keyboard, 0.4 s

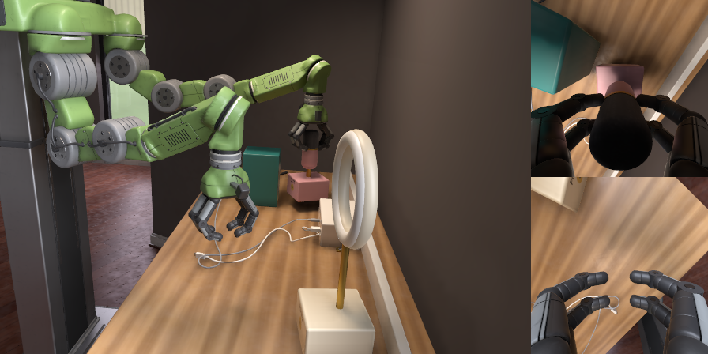R -68 383 800, 0 100 0, -87 -1 -50, 26, tips 18 -21 130, 18 21 131, -18 21 131, -18 -21 131. L 159 336 1365, 0 100 0, 95 0 31, 38, tips 19 28 131, 18 -26 131, -18 -24 131, -18 26 131. Base. Camera 1292, 1 30 95, 100 -4 0

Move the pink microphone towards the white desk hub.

L> a21 f13 s30 q22 x15
